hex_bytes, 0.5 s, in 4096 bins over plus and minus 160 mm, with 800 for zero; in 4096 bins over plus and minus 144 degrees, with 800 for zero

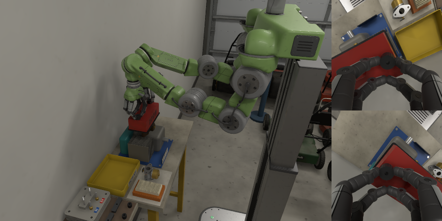R -97 640 1172, 0 100 0, 39 0 -92, 18, tips 19 -17 146, 18 17 146, -18 5 142, -18 -6 142. L -141 642 1037, 0 100 0, -71 0 -71, 19, tips 18 18 146, 18 -17 146, -18 -6 142, -18 6 142. Base. Camera 1771, 0 51 86, 100 0 0

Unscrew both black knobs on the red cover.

8718CC7FC802800484F918008008008008008008008008008008008008818CA7FE7FC806484F68800800800800800800800800800800800800800800800
